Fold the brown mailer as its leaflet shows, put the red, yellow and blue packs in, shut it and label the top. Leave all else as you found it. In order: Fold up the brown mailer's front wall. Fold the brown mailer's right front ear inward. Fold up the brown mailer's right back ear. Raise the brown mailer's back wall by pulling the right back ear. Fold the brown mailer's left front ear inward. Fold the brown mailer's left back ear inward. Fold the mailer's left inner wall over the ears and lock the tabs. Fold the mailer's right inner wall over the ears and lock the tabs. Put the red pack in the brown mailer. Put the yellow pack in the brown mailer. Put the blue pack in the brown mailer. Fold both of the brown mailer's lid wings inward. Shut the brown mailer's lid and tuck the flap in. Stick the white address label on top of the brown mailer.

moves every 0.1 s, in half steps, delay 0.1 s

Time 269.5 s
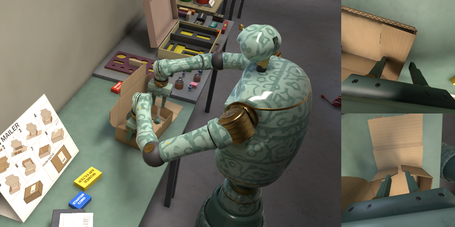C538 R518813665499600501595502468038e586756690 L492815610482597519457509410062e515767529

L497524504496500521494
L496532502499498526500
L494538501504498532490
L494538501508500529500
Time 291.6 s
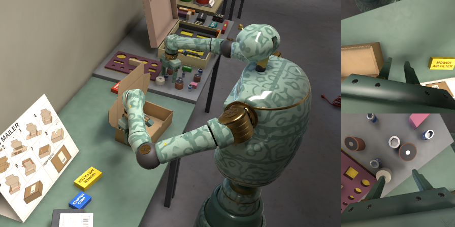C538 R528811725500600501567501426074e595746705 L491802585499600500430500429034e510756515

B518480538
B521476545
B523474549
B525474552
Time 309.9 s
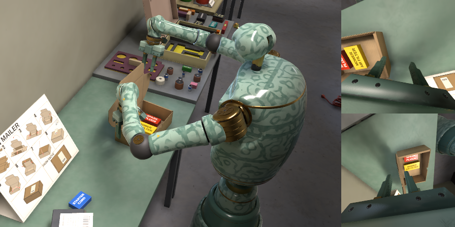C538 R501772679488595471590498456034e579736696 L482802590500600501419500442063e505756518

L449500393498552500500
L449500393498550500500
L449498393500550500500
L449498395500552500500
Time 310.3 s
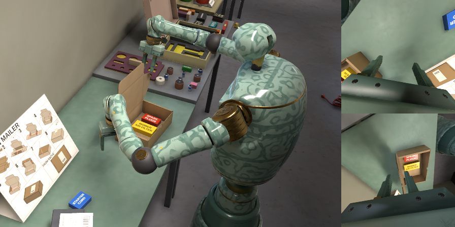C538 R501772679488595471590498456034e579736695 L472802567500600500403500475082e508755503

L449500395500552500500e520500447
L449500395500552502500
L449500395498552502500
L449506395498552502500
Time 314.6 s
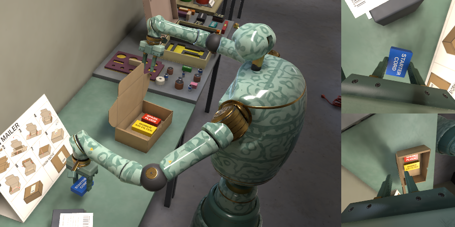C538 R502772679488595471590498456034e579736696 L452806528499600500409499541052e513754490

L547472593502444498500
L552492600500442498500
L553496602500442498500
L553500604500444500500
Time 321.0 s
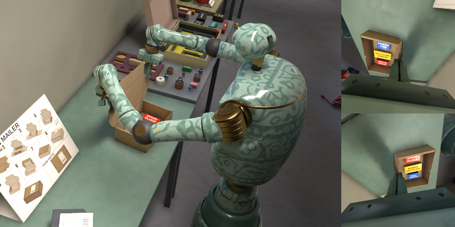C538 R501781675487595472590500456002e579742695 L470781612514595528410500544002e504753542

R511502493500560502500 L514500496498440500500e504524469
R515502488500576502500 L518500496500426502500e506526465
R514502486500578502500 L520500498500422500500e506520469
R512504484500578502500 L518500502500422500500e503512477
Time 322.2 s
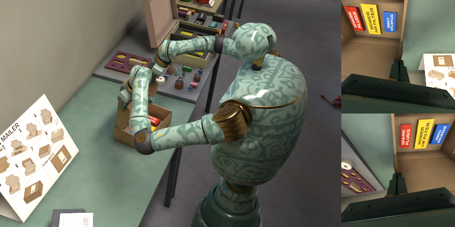C538 R506782666465592516459500409002e583738699 L480782614465592519453500412002e506759537

R534522480519514540500 L539520485518486536500
R544530481523498544500 L544528479519504544500
R542534481523496544500 L542532479519506544500
R540538481525496543500 L538536479518504546500
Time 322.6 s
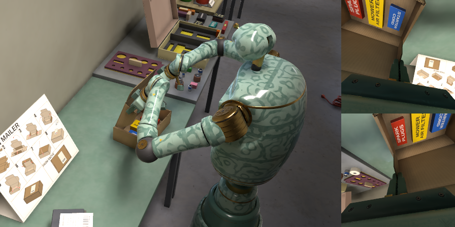C538 R513786662442576531450497414002e591747701 L488786611440576527463504407002e511769527

R534538484523496540500 L532536482515504542500
R523526489513496525500 L523524489509504527500
R511510495505498507500
hold
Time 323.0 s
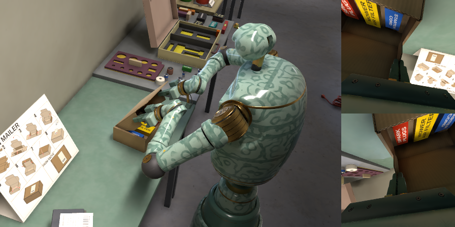C538 R518791659426555538453496412002e597755700 L494792608425555535460504408002e516773520

hold
R500502498500500498518
hold
R500500500
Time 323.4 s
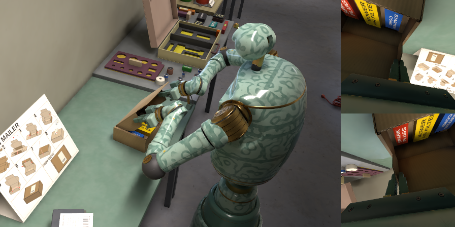C538 R518792659426556538453497412020e596755700 L494791608425556535460504409002e515773520

hold
R504496500
R519484492
R537472486500498500500
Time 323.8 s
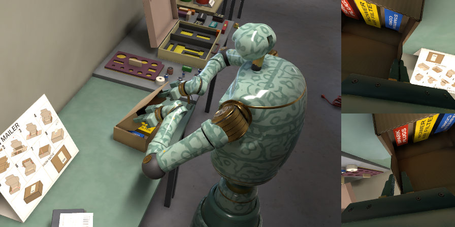C538 R520791658426556538453497412020e597756700 L494791608425556535460504409002e515773520

R554464498505492495500
R559460519512482486500
R537460540525464475500e552420548
R510460549536448463500
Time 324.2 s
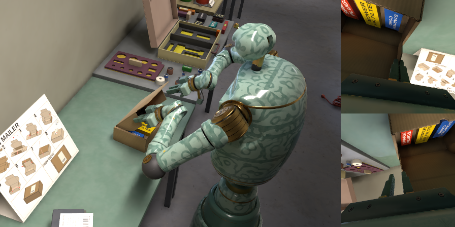C538 R530783661427559533466509407020e605748706 L494791608425556535460504409002e515773520

R483454540541442459500
R465446524541440459500
R456442515541438457500
R455442513541438457500
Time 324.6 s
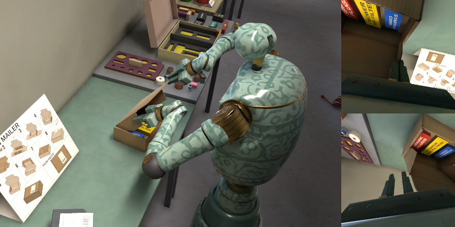C538 R524773667434572522514541410020e606730711 L494791608425556535460504409002e515773520

R455442511541438459500
R456446503541438459500
R455458481543438457500
R456474455539442459540
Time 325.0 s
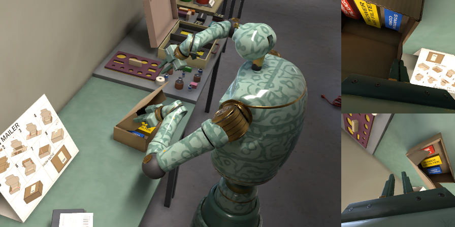C538 R515762667448583520562552442020e595718707 L494791608425556535460504409002e516773520

R453484429527460473540
R449490413515480488540
R450494403506494497540
R456500401502498500540
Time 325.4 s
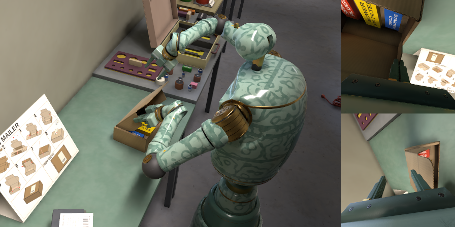C538 R505759650455587522578550462097e576712694 L494791608425556535460504409002e516773520

R467506413500500500514
R480508434 L498500500500498500518
R492504463
L500500500
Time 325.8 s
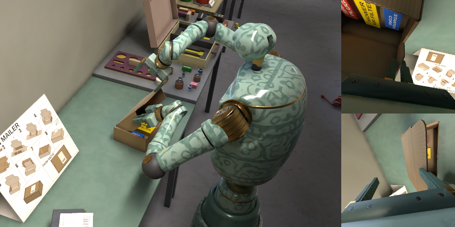C538 R500761636456587522578550462110e566711683 L493792608425556535460504408020e516773520

hold
L506496497
L519486492
L534472482498502498500
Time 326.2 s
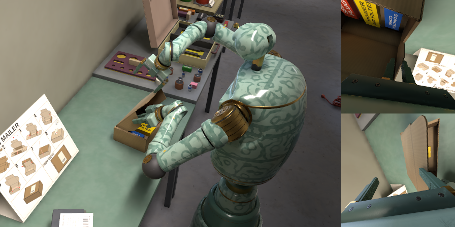C538 R500761636455587522578550462110e566711683 L495791607425556535460504408020e516774520

L536464463488508485500e503502488
R504502498 L526464447476514471500e489484479
R515514492498500496500 L495480442463522458500
R528530485495500493500 L464496448456528449500
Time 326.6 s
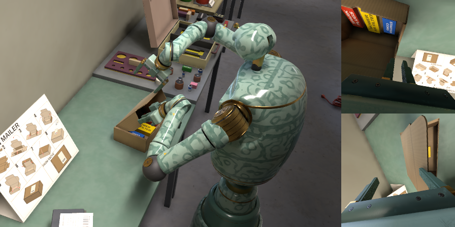C538 R501762635456587522578549462110e566711683 L499785598440573532452498413020e515771516

R540546479495500489500 L443514461451530441500
R544558479494500487500 L437522475453530441500
R546568478492500485500 L446520486462526450500
R544574479490500483500 L461518495471524463500
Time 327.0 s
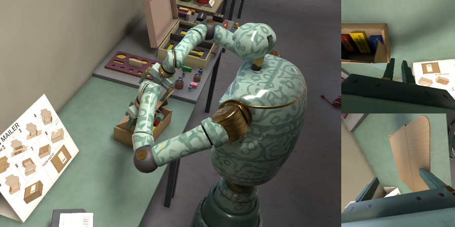C538 R510773631464592518582540460110e566716683 L487789592478597512432494427020e506759517

R542580481492500483500 L483524508479544478500e497502541
R536582484492500483500 L496532521487568490540e511526541
R529586486492500483500 L505538528489582495540e517536542
R523586487492500483500 L506538530492586497540e517532542
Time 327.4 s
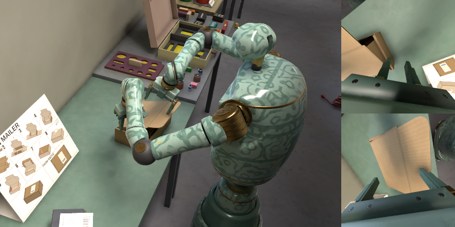C538 R517790627476596512586527458110e566726683 L485795596493600506408496462060e507762526

R517584492492500485500 L506536532492586497540e519530544
R511572495492500487500 L504536530492584497533e520526546
R508544497 L506536530492584497500e520522548
L505534528494580497500e520518546
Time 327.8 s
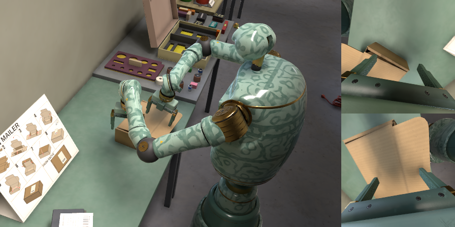C538 R519805626485599507588517457110e566736682 L486803602499600502402498522110e511767535

L504520518496552497500e514510531
hold
R500500500
hold
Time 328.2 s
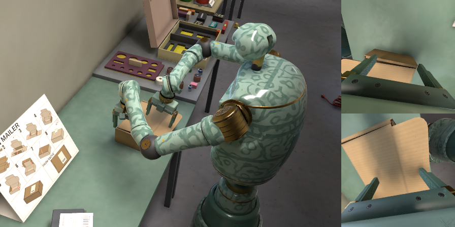C538 R519805626484599507588517457110e566736682 L486805604501600500410501544110e512768539

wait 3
R500500500
hold
hold
L509512505
L517524508500498500500
L515528506
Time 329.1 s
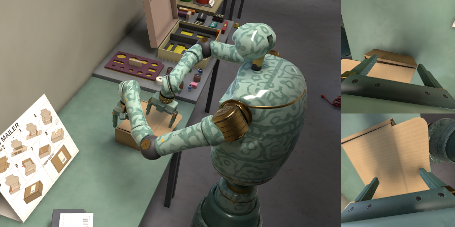C538 R519805626485599507588517457110e566736682 L487807605500600500410500543110e514770540

L504522502500498502500
L500522500
R504502498500500498500 L502522500
R528508483495498489500 L502530498
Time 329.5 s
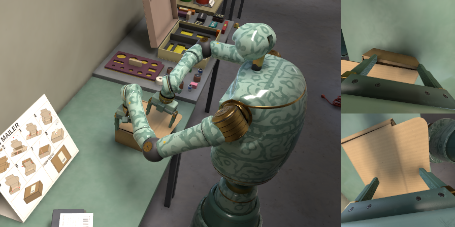C538 R519805626484598507588517457110e566736682 L488810606500600500409499542109e515771540

R549516468489496479500 L502536498
R535526476
R503532496
R477522511 L502536496
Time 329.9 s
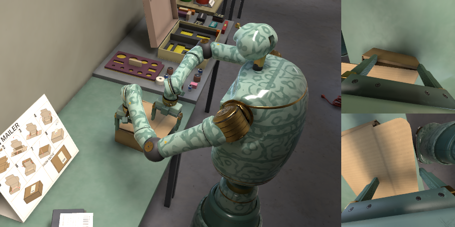C538 R527809622493600503590507458110e566739681 L488811606500600501409499542109e515771540

R466508518502500502500
R472508515508500513500
R481514510513500527500
R483518510516500536500
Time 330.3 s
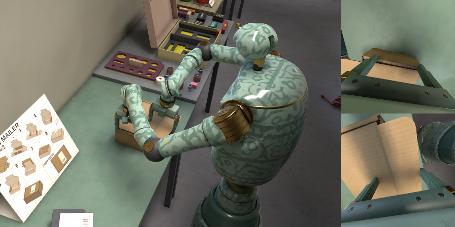C538 R523811623488599506590513458110e566741681 L488811606500600501409499542109e515771540

R479516511519500538500
R475514513521500540500
R471510514521500540500
R466492516518500536500
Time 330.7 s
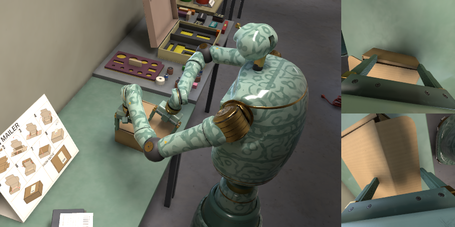C538 R521814624463591517583541461110e566744679 L488811606500600501409500542109e515771540

R458470521514500531500
R458448521508500519500
R462436519
R468442516500500498500
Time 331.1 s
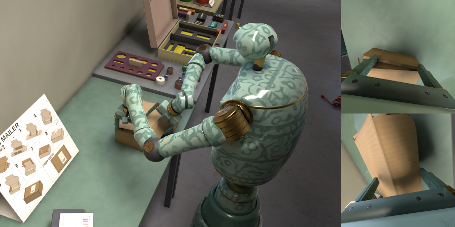C538 R515808627449583524575556465110e566741680 L488811606500600501409499542109e515771540

R470458516497500490500
R458486521491500479500
R449510526486500469500
R460526521482500466500
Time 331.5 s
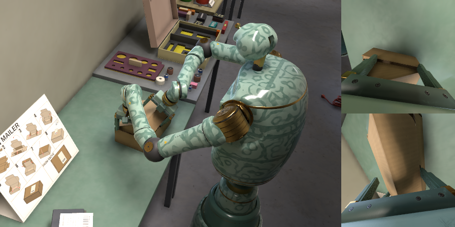C538 R509801630459589520581546463110e565736681 L488811606500600501409499542109e515771540

R479532513482500466500
R493534505484500464500
R496530500484500464500
R498526500482500464500
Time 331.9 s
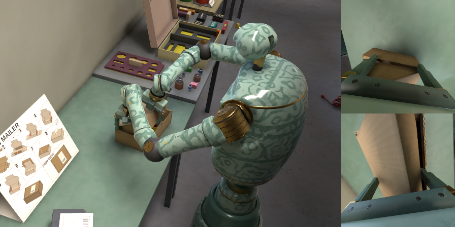C538 R505807632482598509589520459110e564738678 L488811606500600501409499542109e515771540

R502536498479500462500
R504540500484500468500
R506520497
R523512489497500492500
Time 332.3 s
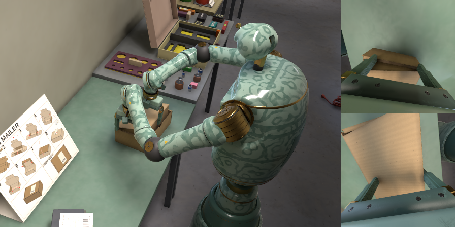C538 R506808631497600501591503458110e562739676 L488811606500600501409499542109e515771540

R544500479500500496500
R561498471497500492500
R570502465495500489500 L500536496
R569510468495500489500
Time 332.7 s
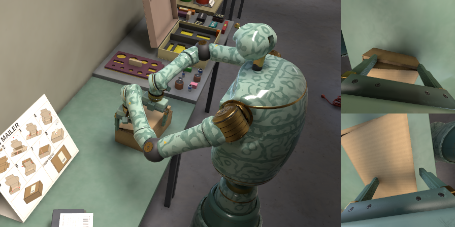C538 R515808627497600501590503458110e564738679 L488811606500600501409499542109e515771540

R563516470495500489500
R548518476495500489500
R528518485
R511518495497498494500
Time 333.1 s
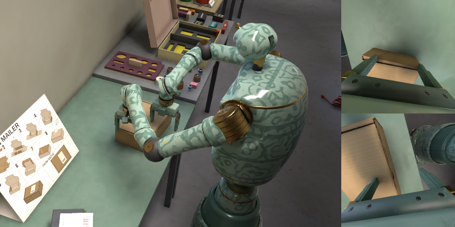C538 R527810621503600498590497457110e566740681 L488811606500600501409499542109e515771540

R504516498
hold
hold
hold
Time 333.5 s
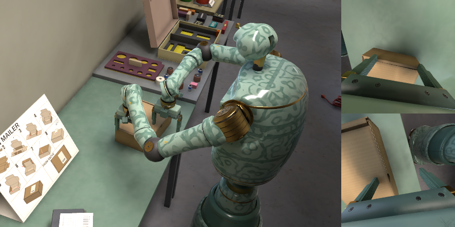C538 R528811621502600499591497458110e566740681 L488811606500600501409499542109e515771540

R502488500497500494500 L500510496
R500464502497500494460 L499482494
R488436520494500499460 L499446476501498506500
R480426537491500505460 L496420450504496514500
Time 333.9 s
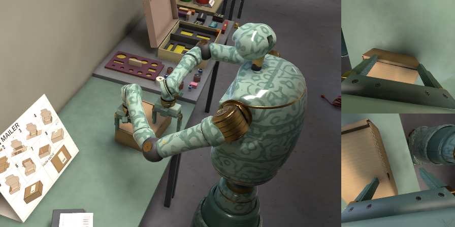C538 R528807622504600498590495458084e566736683 L488808605500600500409500542110e513769537

R467448560485500510460 L494438420507494523500e485488407
R457478578483500510460 L490470397510492529500e510514384
R450498591481500510469 L486490385510490533500e531526371
R450500591479500513500 L486494381510488535500e545522370
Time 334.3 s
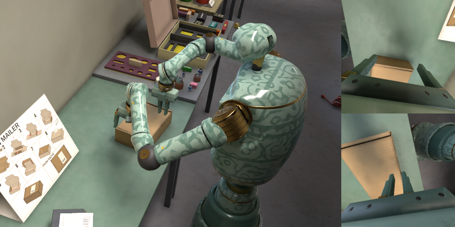C538 R520797635498599487591496458005e575735693 L486798588482598506409481537110e514770515

R452500590480502515500 L488494381510488535500e557516370
R454502588482502514500 L488494381510488535500
R460502573485502512500 L486496381510488535500
R470502556489500509500 L486496381510488535500
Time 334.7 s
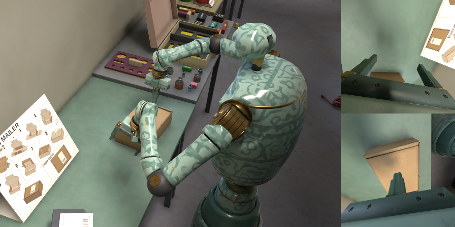C538 R510797653489596473591498458000e583740698 L484796563457590511414456526110e527770487

R483500530495500507500 L486494381510490537500
L486492383510490537460
L488492397508490533460e528330400
R500502498500500500500 L490494415507492527460e482288448
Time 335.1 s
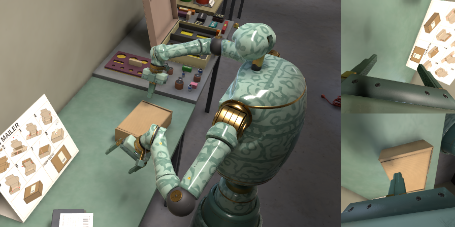C538 R507797659486594469591500458000e584741698 L481795539435575513427433515084e539746461

R500502500 L490496421507494525472e453284496
L489494405508492529500e464320520
L489494393510492531500
L486488381512490535500
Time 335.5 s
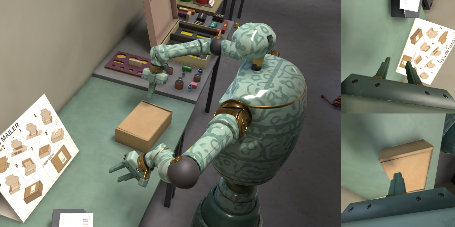C538 R507798659486594469591500458000e584741698 L479795521420559512441420507042e533709463

L488492381512490535500
L488496383510490531500
L487498389507492525500
L489502409
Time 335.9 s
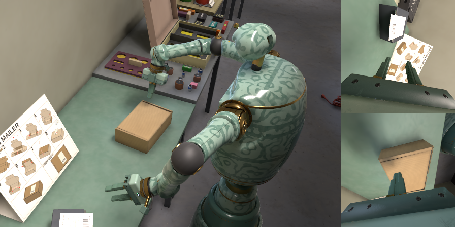C538 R507797659486594469591500458000e584741698 L477793496409539511460408497042e536705462

L494504432503498506500
L496502464
L499500488
hold
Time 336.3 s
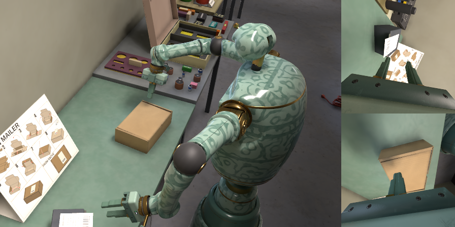C538 R507797659486594469591500458000e584741698 L476794484407535510464407495042e536705462

L500500500
L500506500
L498526500498500504500
L494550501499500508500
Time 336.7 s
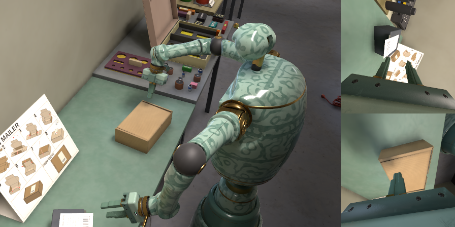C538 R507798659486594469591500458000e584741698 L475796485407534510465406496042e536708461

L478570501498500514500
L462572503498500516500
L450548504
L448516504
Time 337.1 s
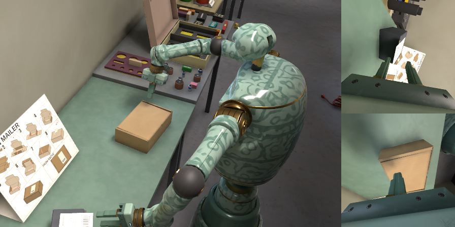C538 R507798659486594469591500458000e584741698 L468809485404525510474403497042e539728458

L466498504
hold
hold
L502500500500498500460
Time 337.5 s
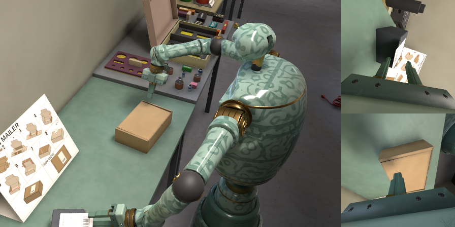C538 R507798659486594469591500458000e584741698 L464809485404525510474403497042e538729458

L502500500500498500460
L502500500500500500469
hold
hold
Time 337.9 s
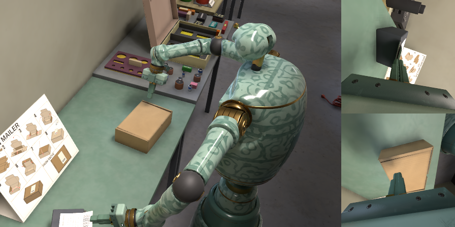C538 R507798659486594469591500458000e584741698 L464809485404525509474403497000e538729458

hold
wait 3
L500500498
hold
hold
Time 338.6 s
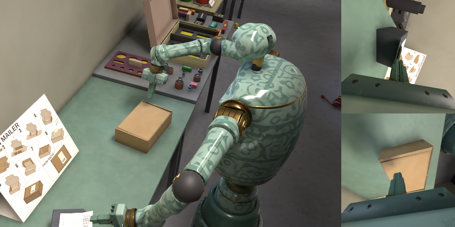C538 R507798659486594469591500458000e584741698 L464809485404525509474403496000e539729458

L500474498
L500446500
L505420509
L509406527500502500500
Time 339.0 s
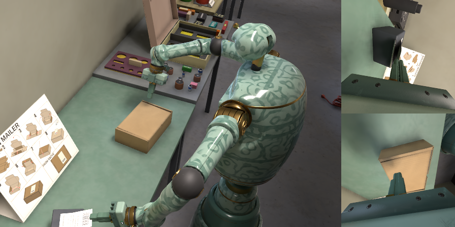C538 R507798659486594469591500458000e584741698 L464803485404526509474404497000e537720459

L519424556500506498500e490426515
L528456585500510496500
L534484603499512494500
L535494607500514496500
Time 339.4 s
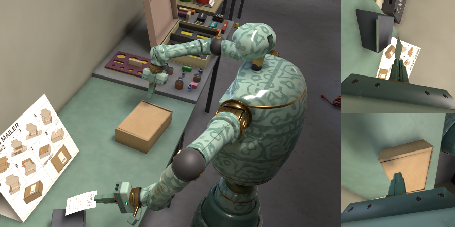C538 R507798659486594469591500458000e584741698 L468789498405528513471404498000e536710461

L535500609500514496500
L535500609499514494500
L537500608499514494500
L537500608499514494500
